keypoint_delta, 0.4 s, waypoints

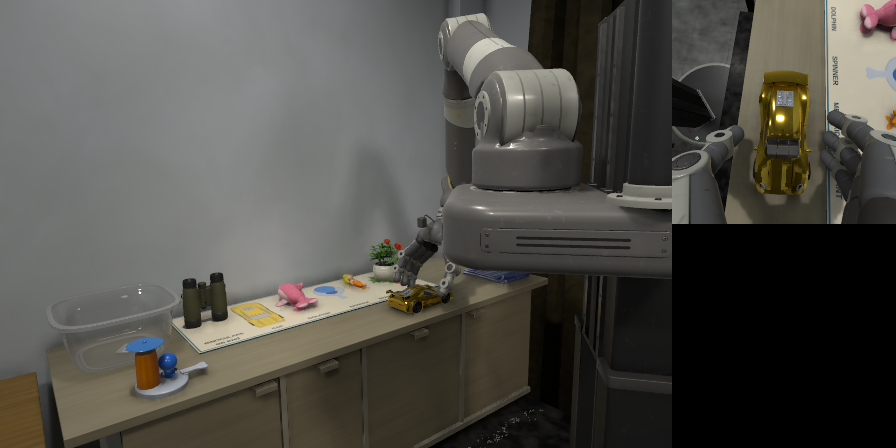R 214 367 1176, -41 87 -29, -59 0 81, 107, tips 0 -67 176, 30 65 178, 0 64 178, -30 65 178. Base. Camera 421, -1 17 99, 100 4 0

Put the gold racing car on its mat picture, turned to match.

R497514498484500522516500479t500509500i500481500m500480500r500481500 B500500500
